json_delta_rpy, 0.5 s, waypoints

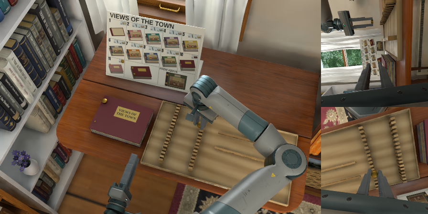R 512 -494 101, 0 -1 -100, 87 50 0, 21. L 462 -212 94, 80 -60 1, -3 -6 -100, 24. Base. Camera -27 -204 1305, 48 -12 -87, -32 -94 -4

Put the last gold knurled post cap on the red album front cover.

{"right": {"position": {"x": 99.4, "y": 196.4, "z": -0.6}, "rotation": {"roll": 0.0, "pitch": 0.1, "yaw": 38.0}, "grip": 0.00}, "left": {"position": {"x": -0.1, "y": 0.0, "z": 0.1}, "rotation": {"roll": 0.1, "pitch": -0.1, "yaw": -0.1}}, "base": {"forward": 0.1, "left": 0.1, "turn_left": 0.0}}
